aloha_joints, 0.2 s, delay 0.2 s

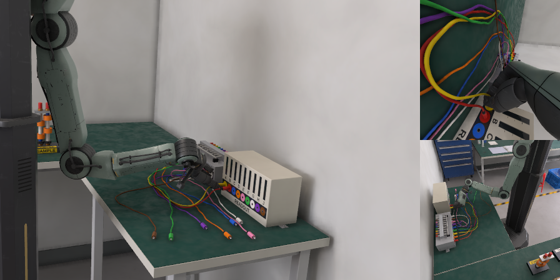R joints 56 6 101 52 -82 -136, 512 -329 46, 68 -43 -60, 45 88 -12, 0, tips 19 47 149, 24 56 149, 8 54 76, -14 52 67. Torso joints 639. Base. Camera -917 -1265 663, 80 54 -26, 58 -81 8
[0.972, 0.096, 1.761, 0.899, -1.433, -2.377, 0.00, 0.019, 0.047, 0.149, 0.024, 0.056, 0.149, 0.008, 0.054, 0.076, -0.014, 0.052, 0.067, 0.639, 0.000, 0.000, 0.000]

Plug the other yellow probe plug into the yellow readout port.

[0.950, 0.136, 1.712, 0.897, -1.408, -2.380, 0.01, 0.023, 0.079, 0.135, 0.029, 0.030, 0.134, 0.008, 0.054, 0.076, -0.014, 0.052, 0.067, 0.640, 0.000, 0.000, 0.000]
